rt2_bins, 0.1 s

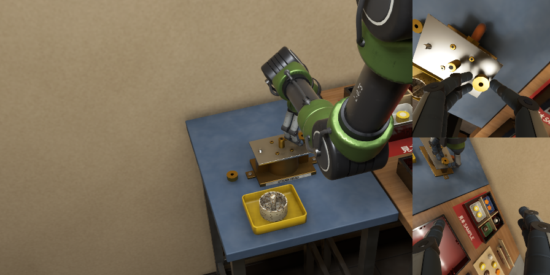R 583 69 311, 58 33 -75, 81 -11 58, 126, tips 0 -75 146, 12 74 147, -12 74 147. L 595 327 99, -2 2 -100, 72 -69 -3, 29, tips 0 23 146, 12 -23 146, -12 -22 147. Base. Camera -458 370 965, 76 15 -63, 10 -99 -11

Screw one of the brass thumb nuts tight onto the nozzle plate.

0 128 128 128 128 128 128 0 128 128 128 128 128 128 128 128 128 128 128 128 128 128 166 213 128 128 128 128 129 128 128 130 128 128 128 128
